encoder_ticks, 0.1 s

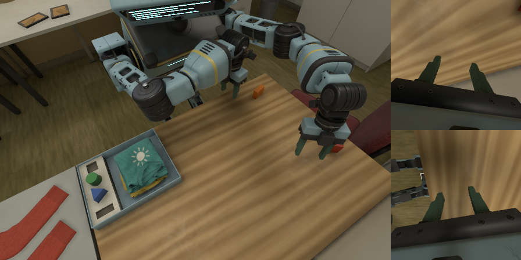R joints 137 -1 -82 101 102 -96 2, 377 87 888, 0 1 -100, 98 19 0, 50. L joints 137 12 -96 41 103 -81 -15, 737 137 881, 19 -17 -97, 69 72 1, 60. Torso joints 253. Base. Camera 812 -292 1456, -51 24 -83, 51 86 -6
3610,2041,1120,3193,3212,960,2068,50,3606,2189,960,2519,3218,1122,1877,60,253,0,0,2048

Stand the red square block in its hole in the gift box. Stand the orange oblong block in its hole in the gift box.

3610,2041,1121,3193,3212,960,2068,50,3606,2189,960,2518,3218,1122,1877,60,253,0,31,2048
